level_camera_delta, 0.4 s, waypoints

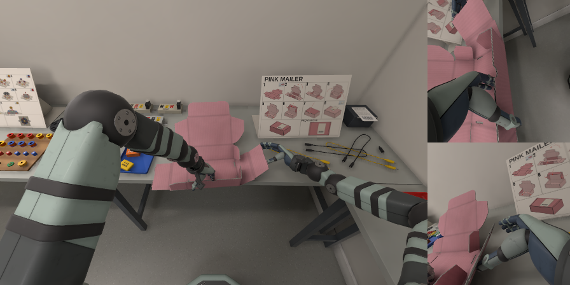R 206 562 460, -94 33 12, 11 -3 99, 81, tips 12 -9 104, 18 90 104, 3 90 105, -11 90 102. L -43 617 355, -22 96 -17, -73 -28 -63, 81, tips 13 8 103, 18 -89 104, 3 -92 105, -11 -90 102. Base. Head 0 47. Camera 1446, 0 73 68, 100 0 0

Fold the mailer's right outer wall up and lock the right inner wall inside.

R485505530467499503500t503500500i500501500m500500500r500500501 L495515495494501504500t499497501i500500500m501493500 B500500500
